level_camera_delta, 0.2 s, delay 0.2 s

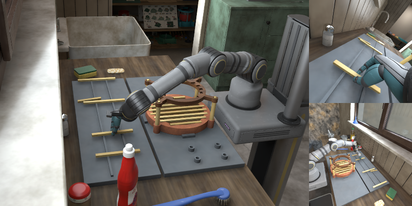R -101 739 1033, -27 96 -7, -24 0 97, 2, tips 13 29 105, 13 50 105, 5 37 59. Base. Camera 779, 3 51 86, 100 -6 0

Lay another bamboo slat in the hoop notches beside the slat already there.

R509452506501500500499t500507498i501494498m500500497 B500500500
